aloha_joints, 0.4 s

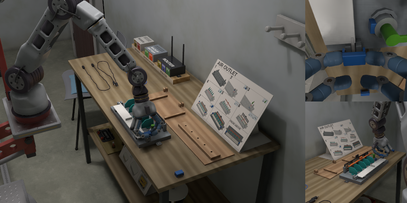R joints 43 31 110 -32 26 -14, 694 -444 52, 3 -35 -94, 100 -2 4, 26, tips 19 -23 131, 18 19 131, -18 13 129, -18 -14 130. Torso joints 323. Base. Camera 175 -1574 980, 37 77 -52, 90 -44 -1
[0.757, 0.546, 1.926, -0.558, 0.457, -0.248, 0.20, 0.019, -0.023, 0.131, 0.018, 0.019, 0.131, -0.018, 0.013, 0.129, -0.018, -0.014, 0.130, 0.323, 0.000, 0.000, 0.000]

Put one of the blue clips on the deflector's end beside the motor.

[0.756, 0.561, 1.932, -0.586, 0.439, -0.221, 0.08, 0.018, -0.018, 0.130, 0.018, 0.013, 0.129, -0.018, 0.013, 0.129, -0.018, -0.014, 0.129, 0.323, 0.000, 0.000, 0.000]
